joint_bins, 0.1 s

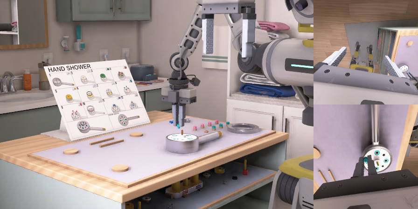R joints 10 143 -74 128 -47 27 -56, 128 -506 90, -1 0 -100, -40 92 0, 12. L joints 138 16 -107 80 135 -97 61, 401 44 377, 0 0 -100, 0 -100 0, 110. Torso joints 471. Base. Camera 1066 803 442, -54 -83 -18, -84 54 0

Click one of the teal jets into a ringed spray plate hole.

123 127 134 129 127 126 133 0 128 128 128 128 128 128 128 255 128 128 128 128
